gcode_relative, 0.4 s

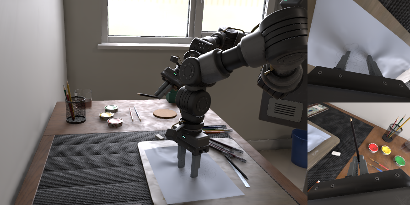R 498 321 133, 28 75 -60, 94 -11 32, 7. L 212 591 25, 0 0 -100, 92 -39 0, 50. Camera -127 1285 469, 53 -79 -31, -82 -57 4

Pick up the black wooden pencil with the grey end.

T1 G91 G1 X1.5 Y2.1 Z2.4 A0.3 B-0.5 C0.4 S0.1
T2 G91 G1 X-0.6 Y0.3 Z0.0
